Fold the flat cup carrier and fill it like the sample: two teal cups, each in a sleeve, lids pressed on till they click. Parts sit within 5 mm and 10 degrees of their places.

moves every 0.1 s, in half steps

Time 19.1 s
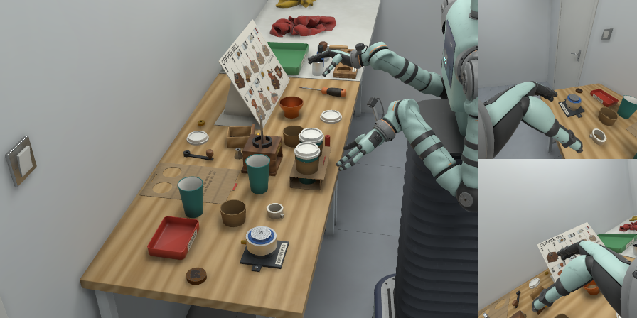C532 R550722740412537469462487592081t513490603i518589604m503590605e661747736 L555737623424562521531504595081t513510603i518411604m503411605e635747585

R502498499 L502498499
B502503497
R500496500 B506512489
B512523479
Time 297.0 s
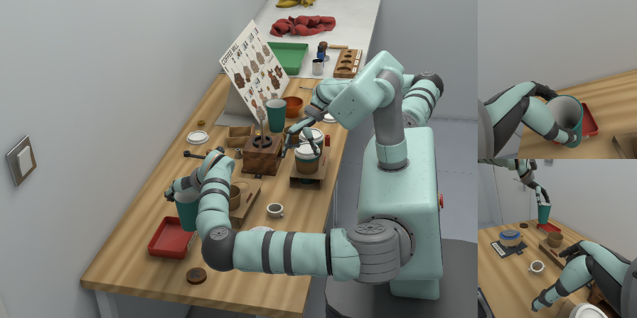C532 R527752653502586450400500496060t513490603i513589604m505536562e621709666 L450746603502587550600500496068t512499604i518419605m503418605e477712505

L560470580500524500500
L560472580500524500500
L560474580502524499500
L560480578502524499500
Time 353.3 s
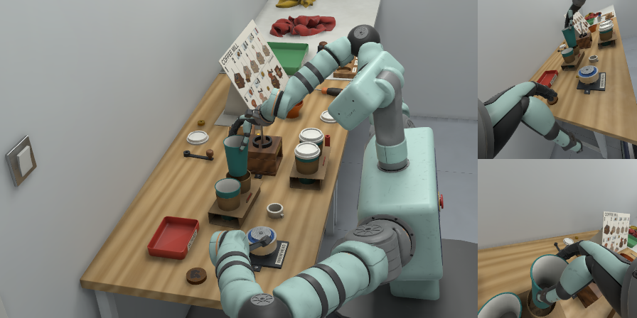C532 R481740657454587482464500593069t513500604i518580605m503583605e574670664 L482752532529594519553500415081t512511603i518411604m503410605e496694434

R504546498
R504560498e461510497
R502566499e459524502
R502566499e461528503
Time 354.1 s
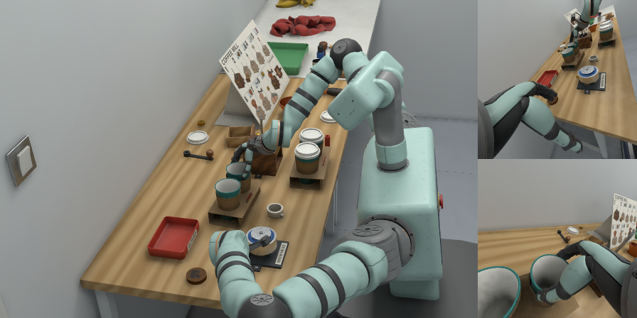C532 R481764656454587482464500593069t513500604i518580605m503583605e563680666 L482752532529594519553500415081t512511603i518411604m503410605e496694434

hold
R502498499
hold
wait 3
R503498501
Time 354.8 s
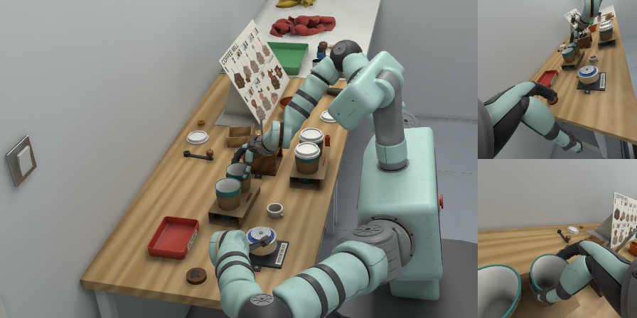C532 R481766657454587482464500593069t513500604i518580605m503583605e563681666 L482752532529594519553500415081t512511603i518411604m503410605e496694434

hold
hold
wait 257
Rt500501501i500499500
Rt500501500
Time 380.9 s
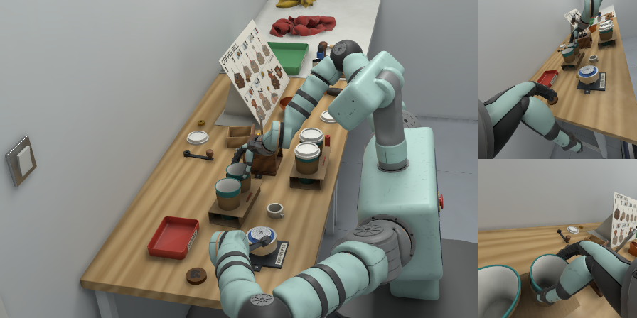C532 R481766657454587482464500593070t513499604i518580605m503583605e563681666 L482752532529594519553500415081t512511603i518411604m503410605e496694434

Rt500499500i500501500
Ri500502500m500502500
Rt500498500i500502500m500503500
Rt500497500i500503500m500504500
Rt500494500i500505500m500505500
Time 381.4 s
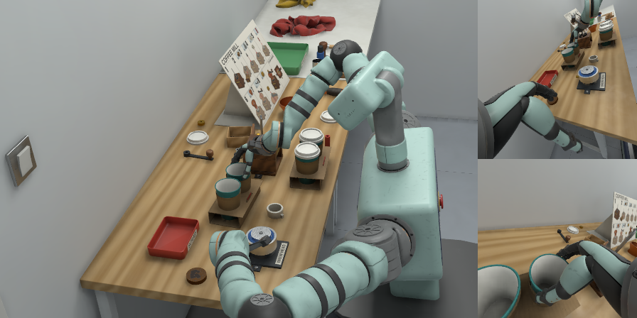C532 R481766657454587482464500593075t513497604i518583605m503586605e563681666 L482752532529594519553500415081t512511603i518411604m503410605e496694434

Rt500491499i500506499
Rt500494499
hold
hold
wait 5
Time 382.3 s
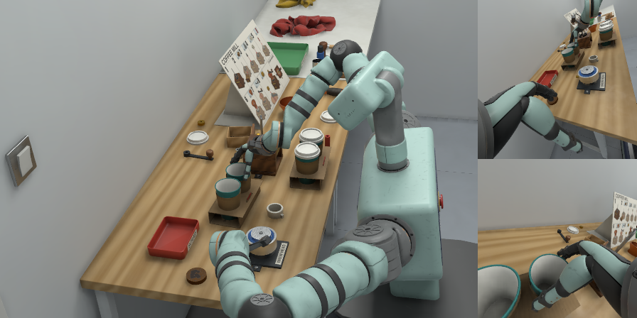C532 R481766657454587482464500593081t513489603i518589604m503589605e563681666 L482752532529594519553500415081t512511603i518411604m503410605e496694434

R502494499
R502492499
R504488498
R504474498
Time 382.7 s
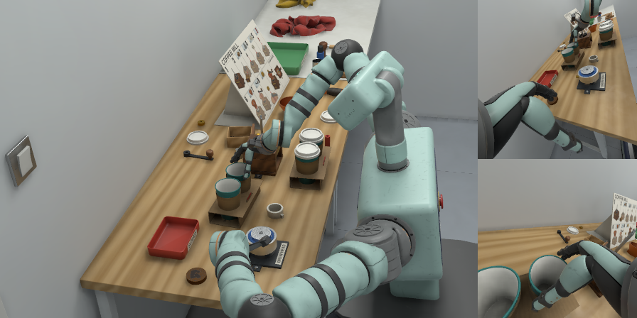C532 R482764657454587481464500593081t513489603i518589604m503589605e563681666 L482752532529594519553500415081t512511603i518411604m503410605e496694434

R502458499e513478496
R502444499e521478497
R501438497
R502448499
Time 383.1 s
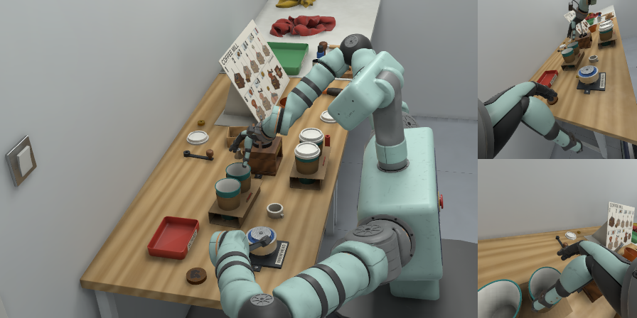C532 R481752657454587482464500593081t513489603i518589604m503589605e569677667 L482752532529594519553500415081t512511603i518411604m503410605e496694434

R502464499
R502480499
hold
hold
hold
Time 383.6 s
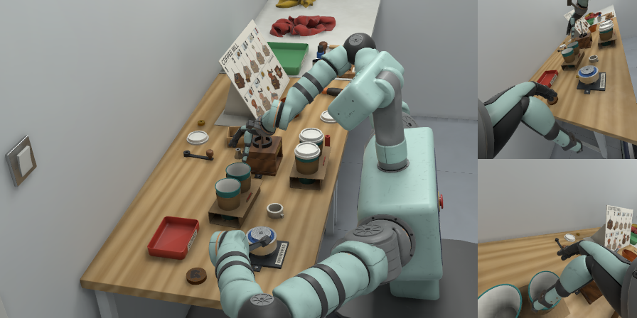C532 R481749657454587482464500593081t513489603i518589604m503589605e572677667 L482752532529594519553500415081t512511603i518411604m503410605e496694434

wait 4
R503496501
R503490507504500500500
R506478517508500498500
R512468525513498494500e518494500
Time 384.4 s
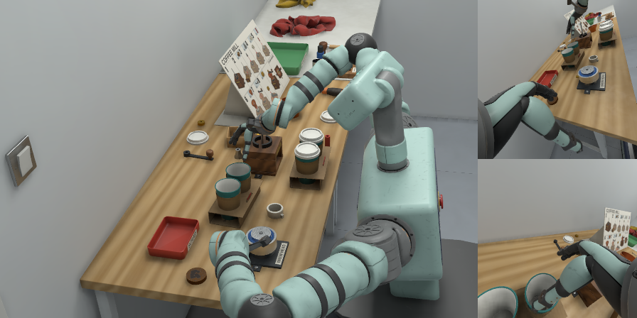C532 R482748658454587483464499593081t513489603i518589604m503589605e573677667 L482752532529594519553500415081t512511603i518411604m503410605e496694434

R517460532515496490500e524492500
R520454533515494490500e530498503
R522454532515492486500e531502505
R524458526514488482500e529508506
